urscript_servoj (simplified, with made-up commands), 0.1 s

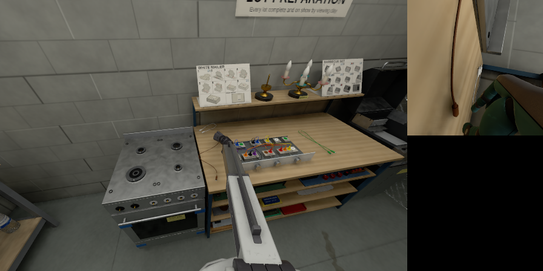R joints 15 77 267 44 -17 -114, 946 -215 43, 60 -57 -56, 70 71 4, 7, tips 15 29 122, 15 66 123, 7 36 86, -8 31 78, -18 32 70. Torso joints 692. Base. Camera 39 150 825, 77 -18 -61, -23 -97 0
servoj([0.2587, 1.3429, 0.267, 0.7629, -0.3014, -1.9924])
rq_move(236)
set_thumb([0.015, 0.029, 0.122])
set_index([0.015, 0.066, 0.123])
set_middle([0.007, 0.036, 0.086])
set_ring([-0.008, 0.031, 0.078])
set_little([-0.018, 0.032, 0.070])
set_torso([0.692])
set_base([0.000, 0.000, 0.0000])

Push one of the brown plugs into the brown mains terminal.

servoj([0.2585, 1.3209, 0.270, 0.8142, -0.2862, -2.0457])
rq_move(235)
set_middle([0.006, 0.036, 0.086])
set_ring([-0.009, 0.031, 0.077])
set_base([0.000, 0.000, 0.0001])
